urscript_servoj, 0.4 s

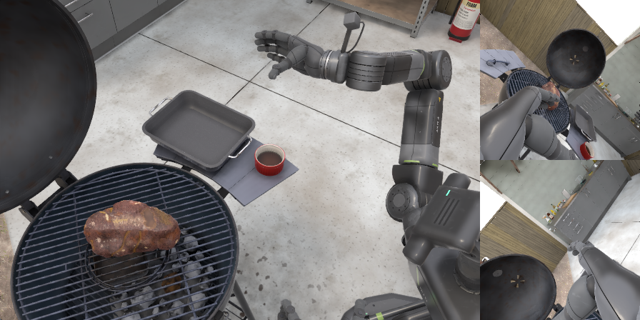R joints 52 129 14 114 -107 75 -25, 451 -462 437, 99 -3 -12, -5 -99 -12, 96, tips 17 -36 106, 21 130 107, 4 130 108, -13 130 105, -30 123 86. L joints 94 31 -17 122 84 -77 103, 452 38 318, -17 -97 -19, -99 17 4, 96, tips 15 12 123, 21 -106 124, 4 -106 125, -13 -107 122, -28 -104 102. Torso joints 75. Camera 627 254 971, -12 -63 -77, -98 18 0
servoj([0.9127, 2.2488, 0.2467, 1.9945, -1.8589, 1.3109, -0.4436]) # right
rq_move(0) # right
set_thumb([0.017, -0.036, 0.106]) # right
set_index([0.021, 0.130, 0.107]) # right
set_middle([0.004, 0.130, 0.108]) # right
set_ring([-0.013, 0.130, 0.105]) # right
set_little([-0.030, 0.123, 0.086]) # right
servoj([1.6476, 0.5412, -0.2910, 2.1308, 1.4625, -1.3380, 1.8033]) # left
rq_move(0) # left
set_thumb([0.015, 0.012, 0.123]) # left
set_index([0.021, -0.106, 0.124]) # left
set_middle([0.004, -0.106, 0.125]) # left
set_ring([-0.013, -0.107, 0.122]) # left
set_little([-0.028, -0.104, 0.102]) # left
set_torso([0.075])

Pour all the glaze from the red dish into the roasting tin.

servoj([0.9851, 2.2012, 0.1892, 2.0497, -1.8633, 1.3291, -0.4931]) # right
set_thumb([0.015, -0.022, 0.117]) # right
set_index([0.021, 0.112, 0.121]) # right
set_middle([0.004, 0.114, 0.121]) # right
set_ring([-0.013, 0.112, 0.119]) # right
set_little([-0.028, 0.108, 0.100]) # right
